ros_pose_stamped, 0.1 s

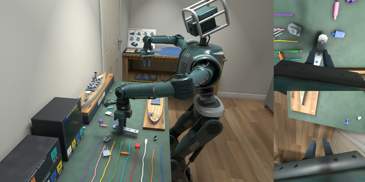R 378 -380 148, -1 0 -100, 91 41 -1, 25. L 449 388 37, 1 0 -100, -23 -97 0, 24. Base. Camera 298 1252 655, 9 -90 -42, -99 -11 3
right_pose: {position: {x: 0.3784, y: -0.3800, z: 0.1481}, orientation: {x: -0.543, y: -0.840, z: 0.005, w: 0.004}}
right_gripper: {position: 0.0247}
left_pose: {position: {x: 0.4495, y: 0.3875, z: 0.0371}, orientation: {x: -0.993, y: 0.117, z: -0.005, w: 0.001}}
left_gripper: {position: 0.0244}
base: {forward: 0.0000, left: 0.0000, turn_left: 0.000}

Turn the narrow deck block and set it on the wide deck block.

right_pose: {position: {x: 0.3784, y: -0.3801, z: 0.1480}, orientation: {x: -0.543, y: -0.840, z: 0.005, w: 0.004}}
left_pose: {position: {x: 0.4317, y: 0.3469, z: 0.0628}, orientation: {x: -0.982, y: 0.189, z: -0.005, w: 0.000}}
left_gripper: {position: 0.0197}
base: {forward: 0.0000, left: 0.0002, turn_left: 0.000}
